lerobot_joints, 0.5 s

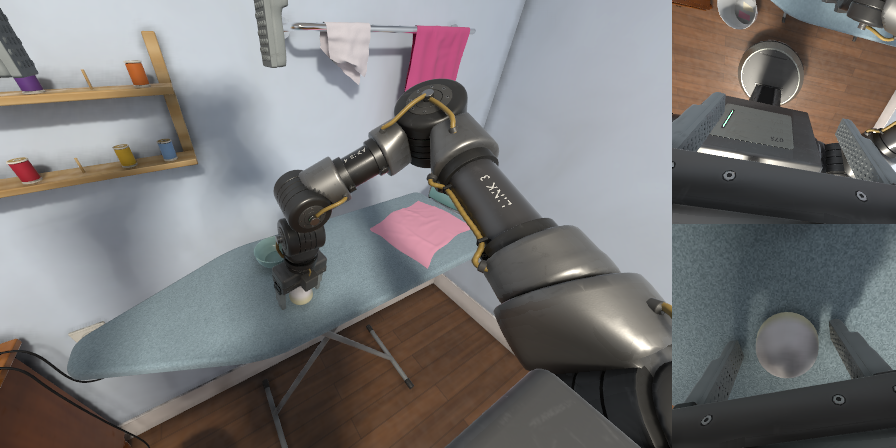R joints 112 20 -122 112 -58 1 -12, 520 -159 897, 17 3 -98, 18 -98 0, 86. L joints 162 -4 -124 68 56 105 -69, 315 -40 1390, 0 0 -100, 0 -100 0, 110. Torso joints 678. Camera 128 -42 1390, 71 -39 -58, -48 -88 0
{"right_j1.pos": 112.5, "right_j2.pos": 20.5, "right_j3.pos": -122.4, "right_j4.pos": 112.2, "right_j5.pos": -58.1, "right_j6.pos": 1.0, "right_j7.pos": -11.6, "right_grip.pos": 78, "left_j1.pos": 162.3, "left_j2.pos": -4.2, "left_j3.pos": -124.0, "left_j4.pos": 68.2, "left_j5.pos": 56.4, "left_j6.pos": 104.8, "left_j7.pos": -69.3, "left_grip.pos": 100, "t1.pos": 677.8}

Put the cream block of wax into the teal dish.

{"right_j1.pos": 112.5, "right_j2.pos": 20.6, "right_j3.pos": -122.4, "right_j4.pos": 112.4, "right_j5.pos": -58.1, "right_j6.pos": 0.9, "right_j7.pos": -11.6, "right_grip.pos": 48, "left_j1.pos": 162.3, "left_j2.pos": -4.2, "left_j3.pos": -124.0, "left_j4.pos": 68.2, "left_j5.pos": 56.4, "left_j6.pos": 104.8, "left_j7.pos": -69.3, "left_grip.pos": 100, "t1.pos": 677.9}
